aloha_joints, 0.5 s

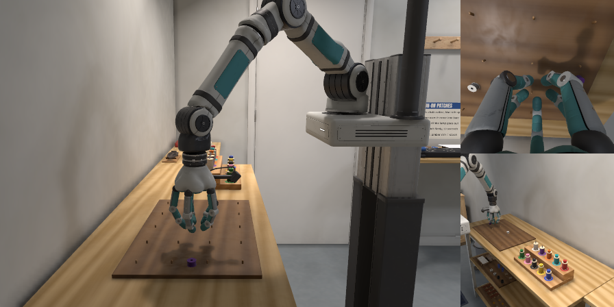R joints -37 52 88 0 40 -1, 532 359 70, 0 -1 -100, 78 63 -1, 33, tips 0 -24 147, 23 -7 146, 14 20 147, -15 20 146, -23 -7 147. Torso joints 808. Base. Camera 455 1190 396, -1 -98 -18, -100 1 1
[-0.650, 0.915, 1.534, -0.006, 0.697, -0.025, 0.21, 0.000, -0.024, 0.147, 0.023, -0.007, 0.146, 0.014, 0.020, 0.147, -0.015, 0.020, 0.146, -0.023, -0.007, 0.147, 0.808, 0.000, 0.000, 0.000]

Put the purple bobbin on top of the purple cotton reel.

[-0.761, 1.094, 1.231, 0.001, 0.816, 0.080, 0.21, 0.000, -0.024, 0.147, 0.023, -0.007, 0.146, 0.014, 0.020, 0.147, -0.015, 0.020, 0.146, -0.023, -0.007, 0.147, 0.808, 0.000, 0.000, 0.000]
